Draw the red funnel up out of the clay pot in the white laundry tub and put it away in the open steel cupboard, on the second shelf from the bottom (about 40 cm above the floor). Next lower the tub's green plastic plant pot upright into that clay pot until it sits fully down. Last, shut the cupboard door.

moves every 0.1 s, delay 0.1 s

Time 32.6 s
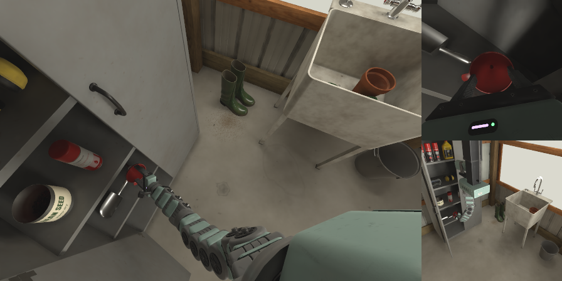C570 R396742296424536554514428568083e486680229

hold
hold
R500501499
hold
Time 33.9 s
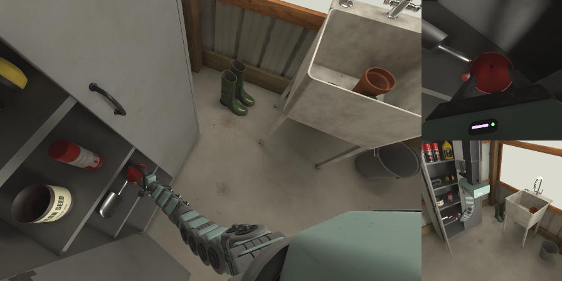C570 R395743297424537554514429569083e485680232

R500500500499500500497
hold
R500500500500500500497
hold
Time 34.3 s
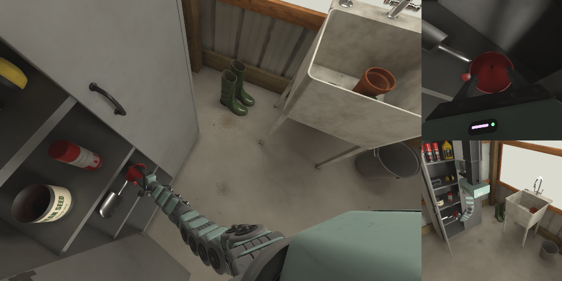C570 R395743297424537553514429569076e485680232

R501499499500500500496
R509496494
R518491487
R523485482500502497500
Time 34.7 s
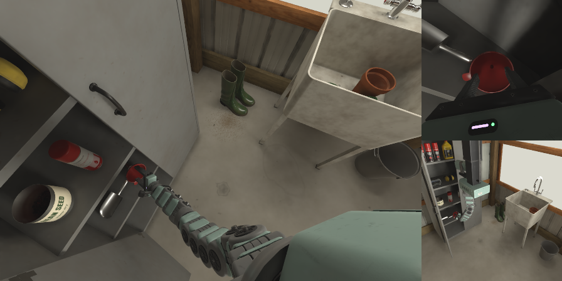C570 R397743296424538553514429569069e487680230

R523479481499506494500
R521472483498509491500
R522470483497511488500
R524466484496511487500
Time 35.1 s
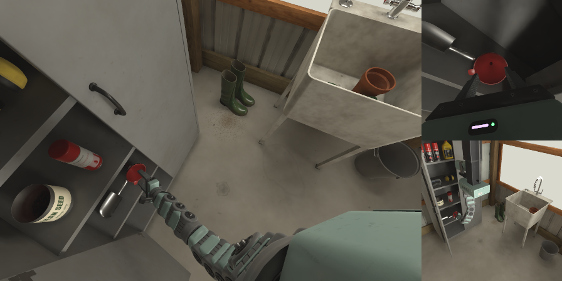C570 R405734289430545556512430570069e497679216

R526465484495512486500
R528465485494511486500
R528464485494511486500
R529464485494510486500e484459473
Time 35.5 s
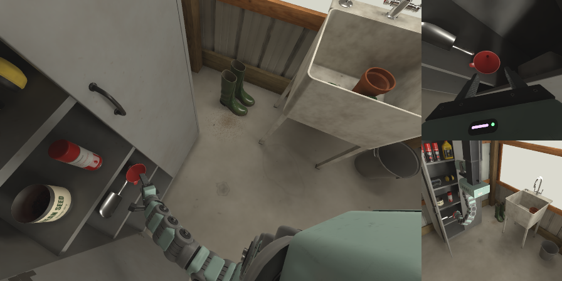C570 R415719281449561561509433574069e497667202

R529463483493510487500e485460477
R529464481493510487500e485462479
R530465480494509487500e487468482
R530465478494509488500e490474485
